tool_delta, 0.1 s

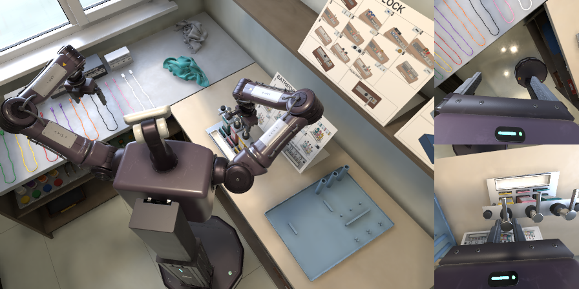R 59 1192 804, 0 100 0, -52 0 86, 24. L -604 1011 847, 0 100 0, 99 0 -13, 110. Base. Camera 2190, -5 86 52, 100 6 0

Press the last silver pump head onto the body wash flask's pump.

R499499501500500500476 L500500500500500500500 B500500500
